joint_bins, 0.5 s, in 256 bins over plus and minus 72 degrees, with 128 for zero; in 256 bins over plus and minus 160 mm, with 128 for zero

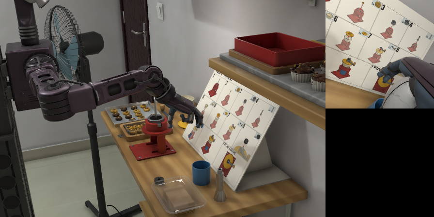R joints 100 91 -95 103 79 -59 35, 457 -437 168, 5 16 -99, 95 -30 0, 72, tips 13 -3 104, 20 82 106, 5 82 106, -8 34 56, -18 32 50. Torso joints 627. Base. Camera 51 -1515 666, 28 89 -36, 95 -32 -6

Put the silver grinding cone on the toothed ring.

116 113 128 67 153 141 69 229 128 128 128 128 128 128 128 128 128 128 128 128 128 128 128 128 128 128 128
